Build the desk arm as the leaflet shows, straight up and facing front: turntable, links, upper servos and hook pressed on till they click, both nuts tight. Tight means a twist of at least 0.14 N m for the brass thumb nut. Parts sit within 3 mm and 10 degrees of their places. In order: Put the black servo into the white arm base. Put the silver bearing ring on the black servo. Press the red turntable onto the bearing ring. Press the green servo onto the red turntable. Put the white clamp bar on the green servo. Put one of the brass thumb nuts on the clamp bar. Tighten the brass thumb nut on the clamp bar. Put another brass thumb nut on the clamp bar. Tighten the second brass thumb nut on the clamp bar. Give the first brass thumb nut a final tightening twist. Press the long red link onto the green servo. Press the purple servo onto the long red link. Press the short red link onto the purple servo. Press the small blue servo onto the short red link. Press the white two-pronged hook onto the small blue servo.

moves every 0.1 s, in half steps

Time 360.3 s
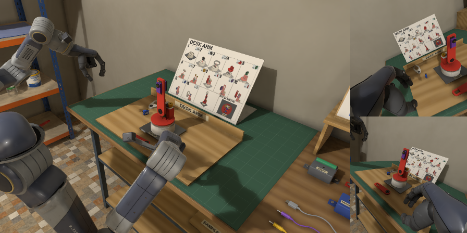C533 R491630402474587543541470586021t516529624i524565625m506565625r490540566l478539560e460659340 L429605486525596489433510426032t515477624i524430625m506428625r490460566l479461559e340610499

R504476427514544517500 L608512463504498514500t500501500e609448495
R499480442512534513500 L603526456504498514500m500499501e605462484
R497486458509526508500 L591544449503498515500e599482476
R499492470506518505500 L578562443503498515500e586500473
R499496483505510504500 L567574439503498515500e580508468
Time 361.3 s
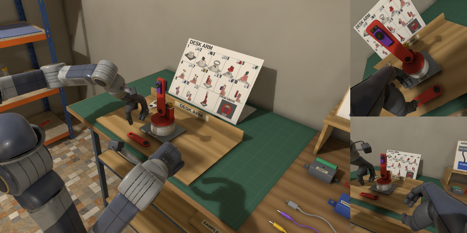C533 R492626390480579558566467567021t516529624i524565625m506565625r490540566l478539560e452663336 L468639457497600495435494424036t515479624i524427625m507428625r490460567l478461560e388605483

L515552479500498503500e517516483
L503540490e500514497
L497522497e497514500
hold
L498500499
hold
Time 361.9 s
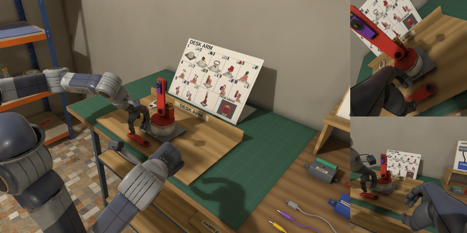C533 R492626390480579558566467567021t516529624i524565625m506565625r490540566l478539560e451663336 L469646456496600495435493424036t515479624i524427625m507428625r490460567l478461560e390609481

hold
hold
hold
L499500502
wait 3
L497510497502502501500
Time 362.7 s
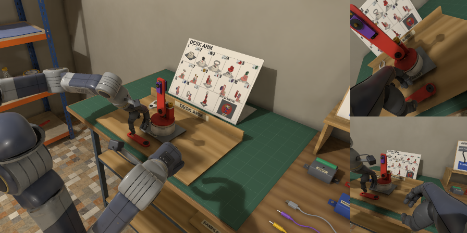C533 R492626390480579558566467567021t516529624i524565625m506565625r490540566l478539560e451663337 L469646456496600495435493424036t515479624i524427625m507428625r490460567l478461560e389609481

L496520499
L496526499
L497528497
L498526496
L498524496
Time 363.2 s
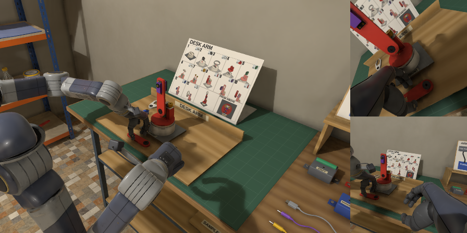C533 R492626390480579558566467567021t516529624i524565625m506565625r490540566l478539560e451663337 L468653456495600495435493425036t515479624i524427625m507428625r490460567l478461560e388613481

L497518497
L498510499
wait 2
L498502499
Lt500496500i500503500m500504500
Lt500495500i500504500m500505500
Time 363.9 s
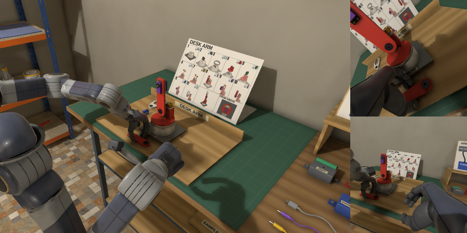C533 R492626390480579558566467567021t516529624i524565625m506565625r490540566l478539560e451663337 L468656456496600495435494424033t515477624i524429625m506429625r490460567l478461560e388614481

L498502496m500505500
L498502496t500496500i500504500m500505500
Li500504500m500505500
Lt500501500i500504500m500500499
Li500504500
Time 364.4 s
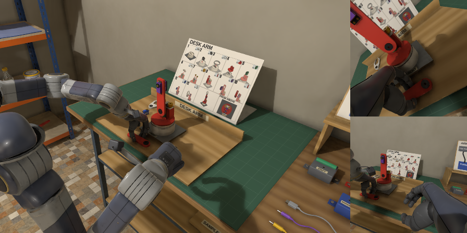C533 R492626390480579558566467567021t516529624i524565625m506565625r490540566l478539560e451663337 L468656456496600495435494424027t515475624i524433625m507433625r490460567l478461560e388614481

Lt500496499i500501500m500503499r500500499l501500499
Lt501489498i499503499m500506499r500500497l501500498
Lt501485496i499506498m499508498l501500497
Li499507498r500500497
Lt501487497r500500497l501500497
Lm500508497r500500497
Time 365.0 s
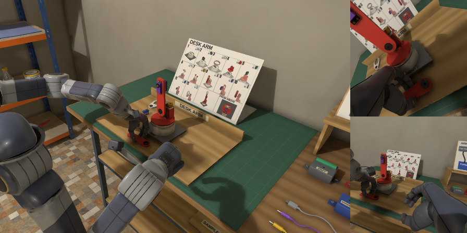C533 R492626390480579558566467567021t516529624i524565625m506565625r490540566l478539560e451663336 L468656456495600495435493425023t515472624i523434625m506434625r490460563l479461557e388614481

Lr500500497l500500498
Lr500500497l500500498
hold
Rt499496501i499506502m500497498 Lr500499497l500499498
Rt499484503i498518503m499485486
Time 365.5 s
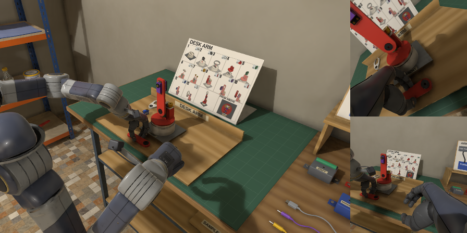C533 R492626390480579558566467567022t515528624i524566626m506564625r490540566l478539560e451663337 L468656456495600495435493425023t515472624i523434625m506435625r490460559l479460553e388614481

Rt500472501i496528501m499479468
Rt500469498i495532497m500484457 Lr500499499l500499499
Rt501478497i495522496
Rt500486498i495511497
Rt500492499i497504499m501500495 Lr499499499l500499499
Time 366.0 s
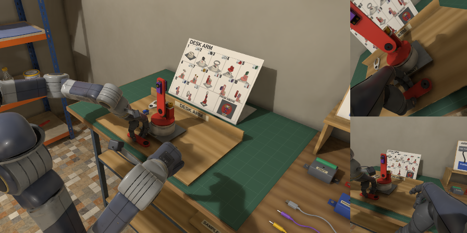C533 R492626390480579558566467567067t515492624i517604624m506543578r490540566l478539560e451663337 L468656456495600495435493425023t515472624i523434625m506435625r490458557l478459552e388614481

Rm500501496
Rm500501497
R500498503t500504501i499497501
R503494518504498508500t500512501i499489501 L498498499
R507488538510498516500t500515501i500488501 L498490499
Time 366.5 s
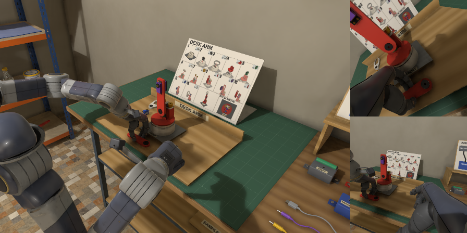C533 R492625392478578559567468567063t515493624i515599626m506544574r490540566l478539560e452663337 L468655456495600495435493425020t515470624i523435625m506436625r490458556l478458551e388614481

R511482564515498523500t500513500i500489500 L497484497
R515476584518498531500t500503500i500498500 L500472497501502498500t501488497m500505499r500499500e503480503
R517474591520496532500t500509500i500491500m500500498r500501498l501500498 L500444497508510494500e498468509
R516474592520496532500t500503500i500499500m501500500r500501500l501500500 L498418496515518489500e495458512
R513472593518496534500t500508500i500495500m500500499r500500499l500500499 L497414495523528483500t502488496i500505499m499507498e483462520
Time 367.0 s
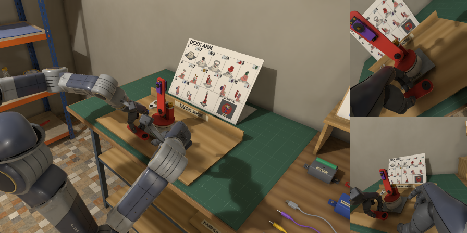C533 R496618415456558568572477566041t515508624i515586626m506544573r490541565l479539559e460660344 L469643456500600501429501429017t515469624i523437624m506437625r490457556l478458551e388607483

R513474593520496535500t500498500i500502500m500500501r500500501l500500501 L495422493532538477500e475466523
R515474594520496535500 L498428493537540479500e471466525
R516474592517494535500 L498430493538540480500e473462522
R516476592517492535500t500498500 L498430493541540482500
R515476591517494533500 L498430493541538485500
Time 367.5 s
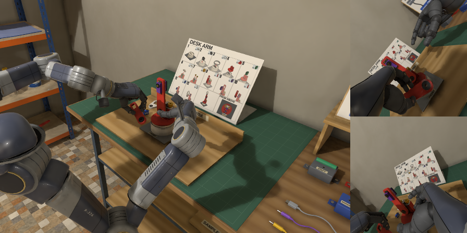C533 R499610441436528572573492568044t515507625i515587626m506544574r490540566l479539560e467655356 L469622455525592531412535467017t515469624i524437625m506438625r490457556l478458551e381596488

R514478580514494530500 L498430493542536488500t501486496i499504499
R511482564511494525500 L498430493546534489500e471456512
R507486545509496518500 L501430493549532492500e471448509
R504490529507498511500 L501432493549530495500e469450508
R501496514505500507500 L500432494551528496500
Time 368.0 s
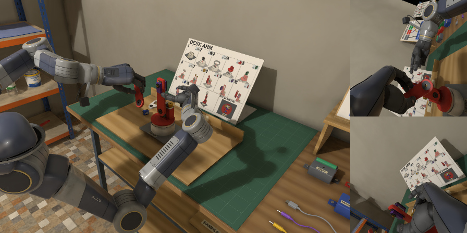C533 R502605458428507569570500572044t515506625i515587626m506544574r490540566l479539560e471651366 L470602455546569556413546515017t515469624i523437625m506438625r490457556l478458551e373583491

L500432494552526497500
R500498497 L501434493552524497500e479470500
L502438494554520498500e484480500
L508458494557516501500e496496502
L514488496557514501500e504510501
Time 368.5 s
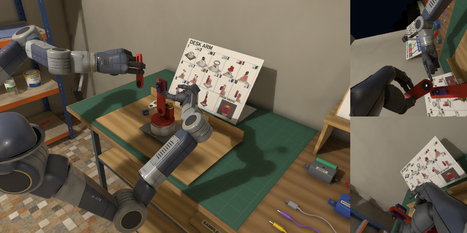C533 R502604459428506570570500572044t515506625i515587626m506544574r490540566l479539560e470651366 L472584455560534572420528553017t515469624i523437625m506438625r490457556l478458551e369575491

L518530500557512504500e509518502
L519558506556508503500e512520502
L524554512546504502500
L529538522531502503500
L528518526516502500500
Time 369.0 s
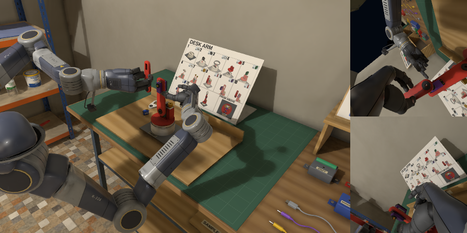C533 R502604459429506570570500572044t515506625i515587626m506544574r490540566l479539560e470651366 L478593458565501576424498565017t515469624i523437625m506438625r490457556l478458551e372579491

L523506522
L512500513
hold
hold
hold
hold
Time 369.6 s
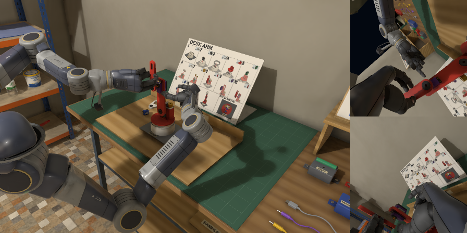C533 R502604459429506570570500572044t515506625i515587626m506544574r490540566l479539560e470651366 L482594462565500576424498565017t515469624i523437625m506438625r490457556l478458551e372580491

R488502508 L502498494500492503500
R477502517 L505498491500484503500
R484500513 L506500490499482502500
R495500503 L506500492499482502500e536492476
L508500499499488502500
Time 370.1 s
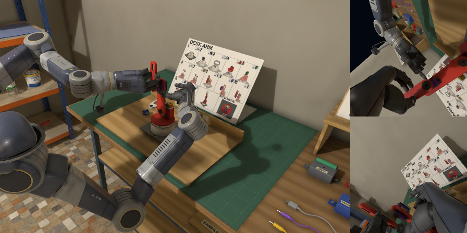C533 R499605462429506570570500572044t515506625i515587626m506544574r490540566l479539560e469652367 L483594461555502584417497555017t515469624i523437625m506438625r490457556l478458551e379578486

L510498506
L509500508
R496498499 L506498505
R487500510 L503498503
R475502521e499500504 L502500501
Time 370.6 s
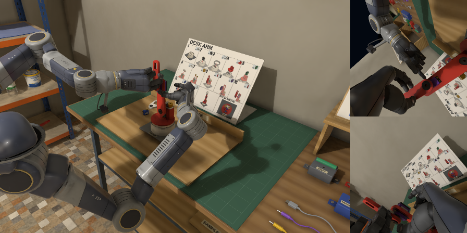C533 R498605463429506570570500572044t515506625i515587626m506544574r490540566l479539560e469652368 L485594463553502585416497553017t515469624i523437625m506438625r490457556l478458551e380578486

R470502527 L500500500
R472502524
R476502519
R481500513
hold
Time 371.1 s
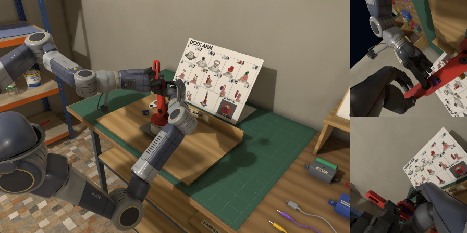C533 R491606469428506570570500572044t515506625i515587626m506544574r490540566l479539560e467653369 L485594463553502585416497553017t515469624i523437625m506438625r490457556l478458551e380578486

R497500500
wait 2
R500498497t500503500i500498500
Rt500504500i500497500
hold
Rt500503500i500497500
Rt500503500i500497500
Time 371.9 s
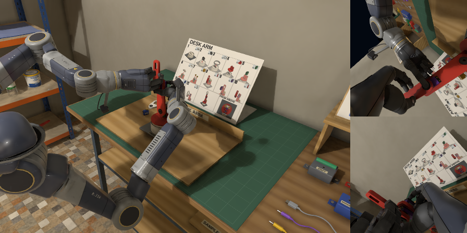C533 R491605469429506570570500572038t515510625i515584626m506544574r490540566l479539560e467653369 L485594463553502584416497553017t515469624i523437625m506438625r490457556l478458551e380578486

Rt500503500i500496500
Rt500503500i500496500
Rt500503500i500496500
Rt500503500i500495500
Rt500504500i500495500
Ri500496499
Rt501519497i502481496m500500498r500500498l500500498
Rt503535490i504466489m500500497r500500497l500500497
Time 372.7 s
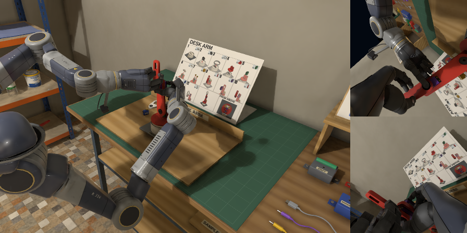C533 R491605469429506570570500572030t515515625i515577625m506544574r490540565l479539559e467653369 L485594463553502584416497553017t515469624i523437625m506438625r490457556l478458551e380578486

Rt504546483i506456482m500500497l501500497
R500500497i507456482m500500497r500500497l501501497
Rt504546482i507454480m500500497r500500497
R500500497500502500500m500500497r500500497l500500498
Rt501524494i503474494m500500499r500500499 Lt500493498i500502500m500503499
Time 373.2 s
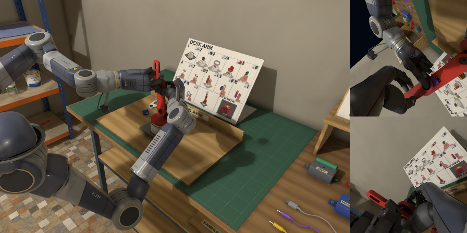C533 R491606469429506570570501571027t516518624i516576625m506544569r490540561l479540555e467653369 L485594463553502584416497553017t515469624i523437625m506438625r490457556l478458551e380579486

Rt500499500i499500500m500500502r500500502l500500501 Lt499500500i500501500m500501500
Rt500499500i500501500r500500502 Lt500502500i500499500m500498500
R500498497t500498500i500503500 Lt500503500i500497500m500497500
Rt500498500i500503500 Lt500504500i500496500m500496500
Rt500492500i500507500m500500501r500500501l500500501 Lt500507500i500493500m500493500r500501502l500501501
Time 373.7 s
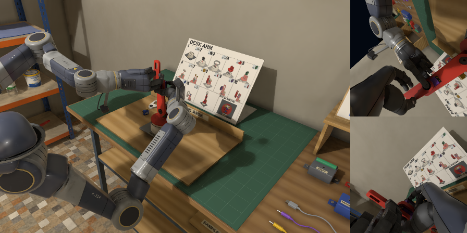C533 R491605469429506570570501571032t516515624i515580625m506544571r491540562l479540556e467653369 L485594463553502584416497554023t515472624i523434625m506435625r490457556l478458551e380578486

R500500497t500490500i500510500m500500502r500500502l500500502 Lt500506500m500493500r500500504l501503503
Ri500506500m500500503 Lr500501504l500501504
Rt500497500r500500502l500500502 Li500498500l500501503
Rr500500502 Lr500503504l500499504
Rt499501500m500500501 Lr500502504l501501504
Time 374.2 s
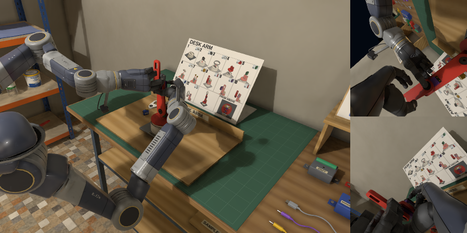C533 R491606469429506570570500571045t516505624i515588625m506544574r491540565l478540558e467653369 L485594463553502584416497553035t515478624i523428625m506428625r490459561l478460556e380578486

Rl500499501 Lr500501505l501501504
L498500496r500500502
Lr500500501
R504498493 L497500495
R510498485 L495498490
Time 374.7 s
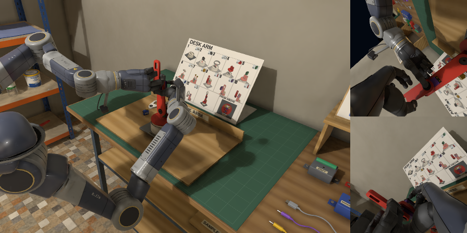C533 R491606469429506570570501571045t515506624i515588625m506544574r491540566l478539559e467653369 L485594463553502584416497554035t515478624i523428625m506428625r490460566l479461559e380579486

R521496476 L490498484
R530496468 L487498476
R535496462 L482498469
R536496460 L477498465
R530496468 L482498472e506492492
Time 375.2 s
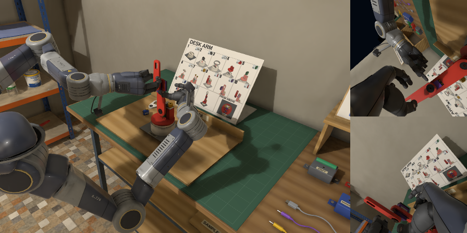C533 R500605460429506570570500571045t515506624i515588625m506544574r491540566l478539559e469651366 L481594456554502584416497554035t515478624i523428625m506428625r490460566l479461559e382578485

L492500485e504494495
R501500496
L498500499
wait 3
L500498497
hold
hold
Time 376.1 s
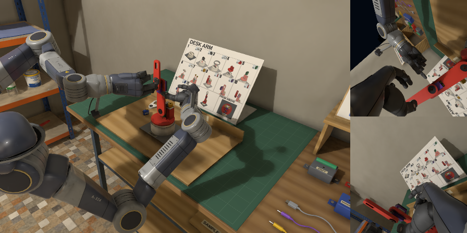C533 R501605459429506570570500571045t515506624i515588625m506544574r491540566l478539559e470651366 L480594455553502584416497554035t515478624i523428625m506428625r490460566l479461559e382577484

hold
R498482499 L482500506489494501500
R498464499 L463500516475490502500
R498446499 L441504526463484503500
R498434499 L422506533452478504500e455510528
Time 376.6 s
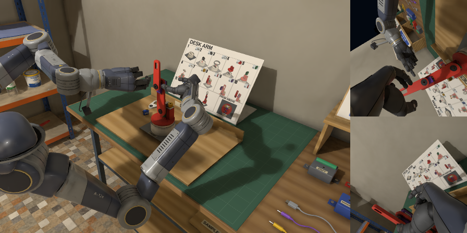C533 R502596459429506570570500571045t515506624i515588625m506544574r491540566l478539559e473648367 L470595459545522587411506545035t515478624i523428625m506428625r490460566l479461559e378578487

R498438499 L411508534448474506500
R498448496 L403510533448474506500
R498462496 L399514532449474507500
R498474499 L395516531452474507500e430526530
L393518530455474507500e424530528
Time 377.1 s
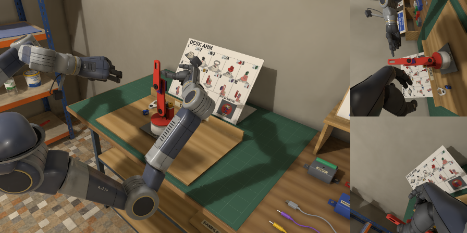C533 R502585459429506570570500571045t515506624i515588625m506544574r491540566l478539559e479640369 L442600469524563574403516517036t515478624i523428625m506428625r490460566l479461559e361584496

R497496497 L392518529457476508500e421538522
L393520527457476508500e416544518
L393522527458476506500
R500500497 L393524527459476505500
L393524527457476501500e382554491
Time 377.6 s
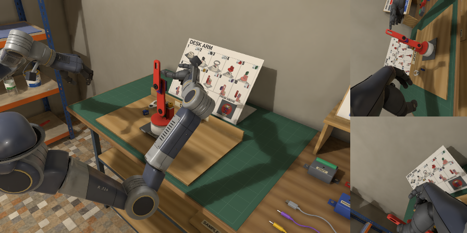C533 R501584459429506570570500571045t515506624i515588625m506544574r491540566l478539559e479640369 L412608476507589546402513489036t515478624i523428625m506428625r490460566l479461559e337598500

L393526530456474497500e366560476
L393528530452474491500e377592456
L405526532450474484500e396614440
L415524535453476478500e416618423
L427524540458476472500
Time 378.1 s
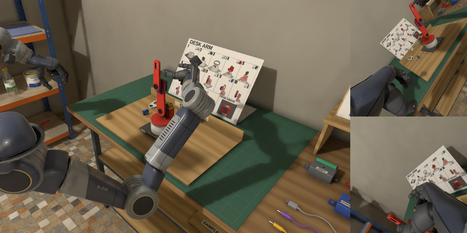C533 R501584459429506570570500571045t515506624i515588625m506544574r491540566l478539559e479640369 L385615484516599505410517460036t515478624i523428625m506428625r490460566l479461559e305623486

L437524544460474466500
L441524547464474462500
L446526551470474461500
L454528548477476468500
L464526540484478473500
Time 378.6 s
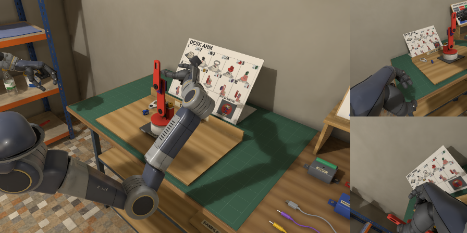C533 R501584459429506570570500571045t515506624i515588625m506544574r491540566l478539559e479640369 L372622497550585485431529434036t515478624i523428625m506428625r490460566l479461559e303652460

L474520531488484480500
L483516520493488486500
L491508508
hold
L500498497500500500500
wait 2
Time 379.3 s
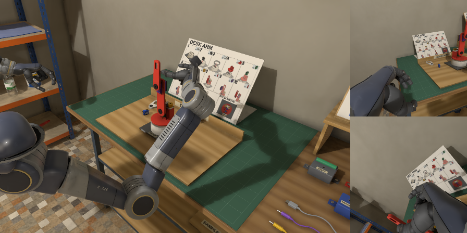C533 R501584459429506570570500571045t515506624i515588625m506544574r491540566l478539559e479640369 L369625501559580485439532428036t515478624i523428625m506428625r490460566l479461559e306659453

hold
B504500500
L500500497 B514499499
B527498498
B538497497
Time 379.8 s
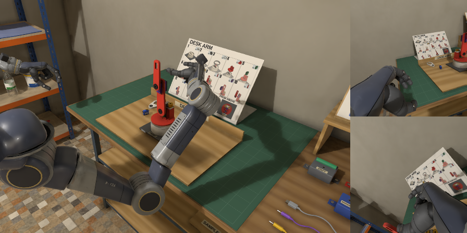C533 R508584463429506571571500571045t515506624i515588625m506544574r491540566l478539559e483640373 L376624506559580485438532428036t515478624i523428625m506428625r490460566l479461559e311659457

B544497497
B545497497
B540498497
B529498498
B516499499
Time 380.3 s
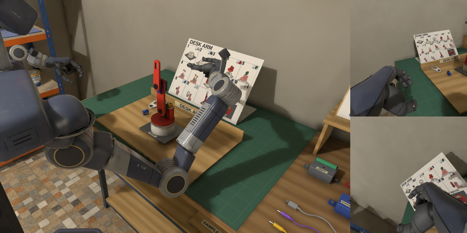C533 R525585478430506571571501570045t515506624i515588625m506544574r491540566l478539559e499640387 L393625522558580484437531429036t515478624i523428625m506428625r490460566l479461559e328659473

hold
hold
hold
hold
hold
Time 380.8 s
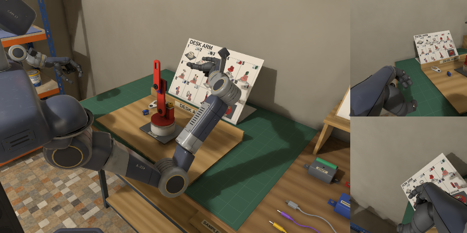C533 R524585477430506571571500570045t515506624i515588625m506544574r491540566l478539559e500640388 L392625521558580484438532429036t515478624i523428625m506428625r490460566l479461559e329659474

hold
hold
hold
hold
hold
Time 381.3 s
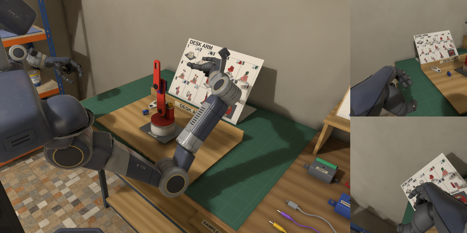C533 R524584477430506571571500570045t515506624i515588625m506544574r491540566l478539559e500640388 L392625521558580485438532429036t515478624i523428625m506428625r490460566l479461559e329659474

R495510478496502492500 L500476500506508502500t500496500i500504500m501504500
R490522453493506484500 L503448497515518504500
R487534426489508475500 L512422486523528507500t500496500i500504500m500504500
R483546409485508469500 L529412475528536508500t500497500i500504500m500504500
R483550402484508466500 L556432458528540508500t500499500i500501500m500501500e499430575
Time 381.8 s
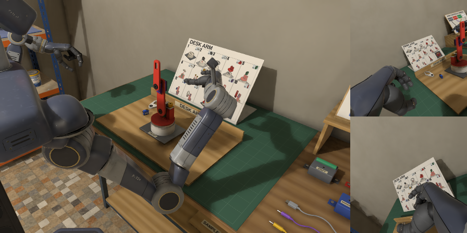C533 R521594460438527574575492566045t515506624i515588625m506544574r491540566l478539559e497646378 L397608518550586487421539453025t515473624i523433625m506433625r490460566l479461559e324645489

R483552402483506465500 L578460443526540509500t501494499i500502500m500503499r500499499l500500499
R483552402481506463500 L588482433525542511500t501500500i500499500m499500500r500500501l501500500
R481550402483506465500 L591494433523542509500t500496499i500502499m500502499r500500499l500500499
R481550402482504466500 L589498432523542509500t500501501i500501500m500500501r500500501l500500501e556460555
R481552402480504465500 L588498433523544509500t500497500m500501500r500499500l500499500e563452556
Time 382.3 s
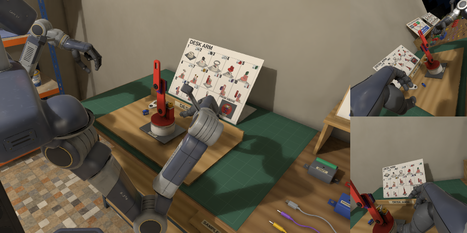C533 R517610433458557570574477563045t515506624i515588625m506544574r491540566l478539559e487655364 L421605500535593491406535498021t515471624i523435625m506435625r490460565l478461559e334632506

R481552402480502465500 L588498433521544510500t500493498i500503499m500503499r500499498l501499498e577448552
R481550405479502466500 L591500436518544510500t500501500i500500501m500500501r500500501l501500500e589448547
R483544418481502470500 L593510445517544511500i500499501m500499501
R486538433484500476500 L596524461515544513500
R489526451489498482500 L590542490514546512500
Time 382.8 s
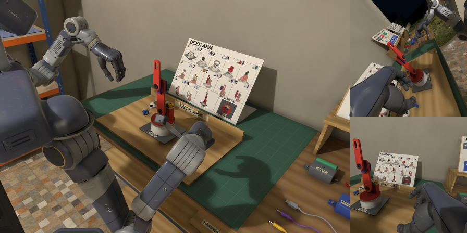C533 R514623411478577560568468566045t515506624i515588625m506544574r491540566l478539559e475662357 L447609486520598495412520543021t515471624i523435626m506435625r490460566l479461559e360618518

R492516467491500489500 L581560519514546512500
R494508485494500495500 L571570540511546512500
R497502495 L564574549510546513500e567492492
L562576550510546513500e572480490
R498498499 L558574546508544512500
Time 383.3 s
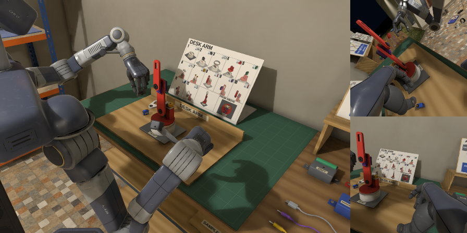C533 R513625408481579558567468567045t515506624i515588625m506544574r491540566l478539559e473663356 L466629498505600498439505579021t515471624i523435626m506435625r490460566l479461559e381616516

L544568538507534511500
L529560525505524507500
L512548513503512503500
L502534504
L499518502
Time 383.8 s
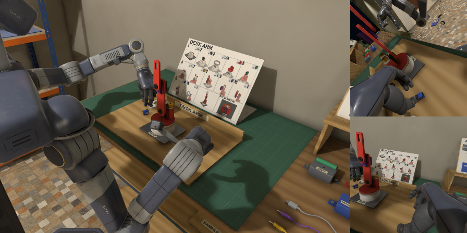C533 R513625408481579558567468567045t515506624i515588625m506544574r491540566l478539559e473663356 L472643503499600500451500587021t515471624i523435626m506435625r490460566l479461559e392616512

L497504500
hold
hold
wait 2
R496498502 L497498500
L496498502
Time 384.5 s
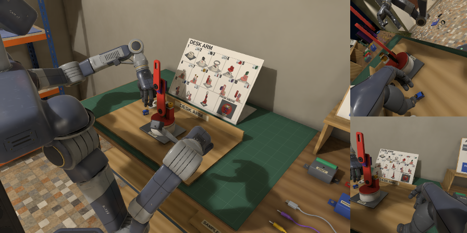C533 R513625408481579558567468567045t515506624i515588625m506544574r491540566l478539559e473663356 L472643503500600500451500587021t515471624i523435626m506435625r490460566l479461559e392616512

hold
hold
hold
L498510499500502500500
L500522497
L500528497500502497500
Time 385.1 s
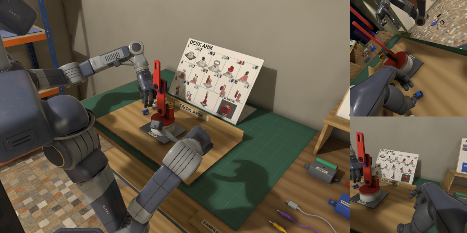C533 R513625408481579558567468567045t515506624i515588625m506544574r491540566l478539559e473663356 L472645503500600500452500588021t515471624i523435626m506435625r490460566l479461559e392617512

R497498500 L498528499
L496526499500500500500e496508499
Re498500493 L496524499e497504500
L497516500
L498510499
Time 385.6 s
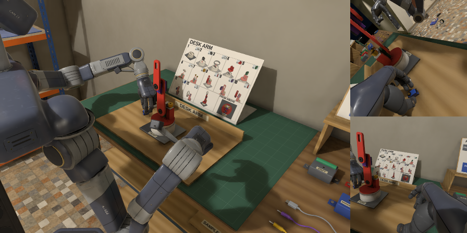C533 R513625408481579558567468567045t515506624i515588625m506544574r491540566l478539559e473662355 L472652503500600500452500588021t515471624i523435626m506435625r490460566l479461559e390620512

L498504499
hold
hold
Lt500497501i500505500m500504500
Lt500496501i500506500m500505500
Lt500495500i500506500m500505500
